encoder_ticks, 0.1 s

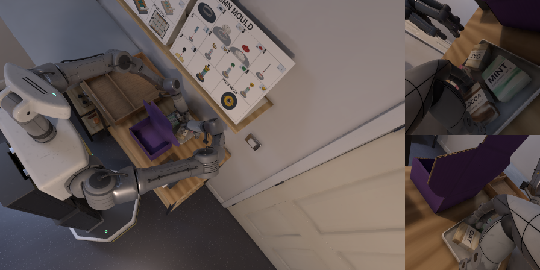R joints 77 38 -120 60 -15 53 61, 634 -132 104, 0 0 -100, -40 92 0, 69, tips 12 8 134, 26 94 136, 6 94 135, -11 43 72. L joints 75 21 -130 48 15 32 50, 705 24 31, 20 -3 -98, 15 99 0, 65, tips 12 -10 134, 26 -92 136, 6 -92 135, -11 -44 67. Torso joints 917. Base. Camera 127 -466 1400, 39 20 -90, 75 -64 19
2930,2478,682,2729,1873,2650,2738,69,12,8,134,26,94,136,6,94,135,-11,43,72,2896,2284,571,2599,2215,2416,2614,65,12,-10,134,26,-92,136,6,-92,135,-11,-44,67,917,0,0,2048

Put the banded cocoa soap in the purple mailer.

2930,2479,682,2731,1873,2648,2738,70,11,8,134,26,94,136,6,94,135,-11,44,71,2945,2330,582,2689,2195,2387,2637,50,13,-28,133,25,-82,135,6,-82,134,-11,-44,64,917,0,0,2048
